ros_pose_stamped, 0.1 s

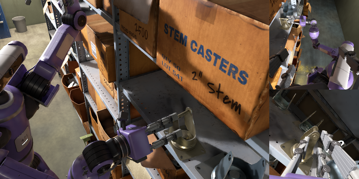R 668 32 99, 66 75 -5, 64 -53 56, 28. L 194 191 379, 51 -60 -61, -52 -78 34, 128. Camera 723 -506 643, -24 76 -60, 95 30 0
right_pose: {position: {x: 0.6682, y: 0.0322, z: 0.0988}, orientation: {x: -0.544, y: -0.478, z: -0.683, w: 0.090}}
right_gripper: {position: 0.0284}
left_pose: {position: {x: 0.1938, y: 0.1907, z: 0.3794}, orientation: {x: 0.877, y: -0.188, z: 0.350, w: 0.269}}
left_gripper: {position: 0.1280}

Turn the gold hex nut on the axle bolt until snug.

right_pose: {position: {x: 0.6711, y: 0.0298, z: 0.1018}, orientation: {x: -0.443, y: -0.560, z: -0.699, w: -0.031}}
left_pose: {position: {x: 0.1948, y: 0.1908, z: 0.3790}, orientation: {x: 0.878, y: -0.188, z: 0.350, w: 0.269}}
